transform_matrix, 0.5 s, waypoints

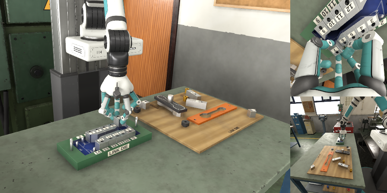R 507 -201 64, 0 1 -100, -100 2 0, 21, tips 0 -32 147, 26 -8 108, 7 9 147, -7 9 146, -25 -9 108. Base. Camera 1150 -684 457, -68 64 -36, 67 74 6
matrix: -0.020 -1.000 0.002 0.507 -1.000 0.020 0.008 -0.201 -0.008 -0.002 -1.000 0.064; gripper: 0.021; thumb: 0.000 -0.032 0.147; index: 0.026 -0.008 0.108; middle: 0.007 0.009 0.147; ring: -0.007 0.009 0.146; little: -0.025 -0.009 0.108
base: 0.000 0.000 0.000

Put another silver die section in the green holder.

matrix: -0.020 -1.000 0.010 0.507 -1.000 0.020 0.005 -0.202 -0.005 -0.009 -1.000 0.041; gripper: 0.006; thumb: 0.000 -0.024 0.143; index: 0.026 -0.008 0.109; middle: 0.004 0.004 0.144; ring: -0.003 0.002 0.142
